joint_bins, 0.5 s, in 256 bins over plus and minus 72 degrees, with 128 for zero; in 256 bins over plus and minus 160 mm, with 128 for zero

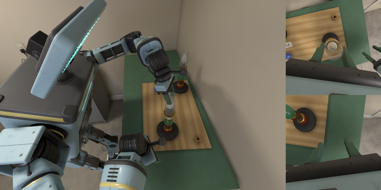R joints 113 57 -97 135 -116 73 64, 430 -192 953, 38 14 -92, 31 -95 -1, 59. L joints 123 18 -82 94 -94 88 49, 528 10 1098, 28 -15 -95, -45 -89 0, 47. Torso joints 440. Base. Camera 419 -413 1598, -3 68 -74, 100 -4 -8

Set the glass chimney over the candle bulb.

128 128 128 128 128 128 128 137 127 128 128 129 127 127 128 155 128 128 128 128
